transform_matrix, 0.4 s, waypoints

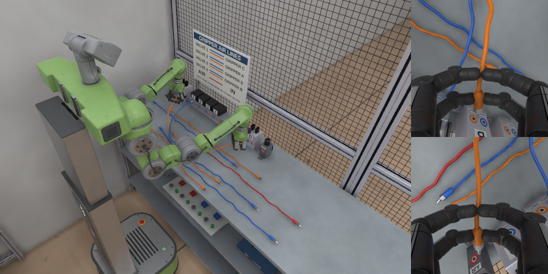R 590 -261 101, 9 17 -98, 56 80 19, 0, tips 18 -9 130, 18 5 130, -18 9 129, -18 -14 128. L 583 255 100, -7 13 -99, -55 82 15, 0, tips 18 9 129, 18 -6 129, -18 -12 128, -18 11 128. Base. Camera -299 -1001 1217, 49 54 -68, 75 -67 1
right matrix: -0.822 0.562 0.092 0.590 0.569 0.804 0.173 -0.261 0.023 0.195 -0.981 0.101; gripper: 0.000; thumb: 0.018 -0.009 0.130; index: 0.018 0.005 0.130; middle: -0.018 0.009 0.129; ring: -0.018 -0.014 0.128
left matrix: -0.831 -0.552 -0.074 0.583 -0.557 0.821 0.128 0.255 -0.010 0.148 -0.989 0.100; gripper: 0.000; thumb: 0.018 0.009 0.129; index: 0.018 -0.006 0.129; middle: -0.018 -0.012 0.128; ring: -0.018 0.011 0.128
base: 0.000 0.000 0.000

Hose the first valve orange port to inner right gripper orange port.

right matrix: -0.944 0.318 0.084 0.606 0.327 0.887 0.326 -0.196 0.030 0.335 -0.942 0.091; thumb: 0.019 0.012 0.113; index: 0.018 -0.025 0.102; middle: -0.018 -0.020 0.106; ring: -0.018 0.015 0.106
left matrix: -0.939 -0.318 -0.130 0.603 -0.343 0.896 0.281 0.217 0.027 0.309 -0.951 0.088; thumb: 0.019 -0.010 0.115; index: 0.018 0.022 0.105; middle: -0.018 0.016 0.107; ring: -0.018 -0.017 0.106
